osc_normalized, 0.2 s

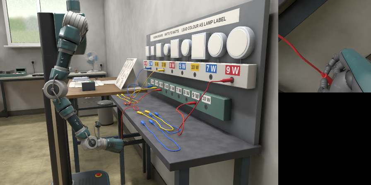R 276 -154 597, 49 81 -31, 84 -53 -7, 1, tips 17 35 106, 18 57 107, 6 44 63, -10 41 57, -22 41 52. Base. Camera 124 -1269 1085, 22 96 -18, 97 -23 -3

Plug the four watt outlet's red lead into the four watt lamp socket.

[-0.029, -0.005, 0.106, 0.000, 0.000, 0.000, 1.00, 0.002, 0.028, -0.018, 0.005, -0.027, -0.016, 0.000, 0.000, 0.000, -0.003, 0.006, -0.002, 0.000, 0.000, 0.000, 0.000, 0.000, 0.000]
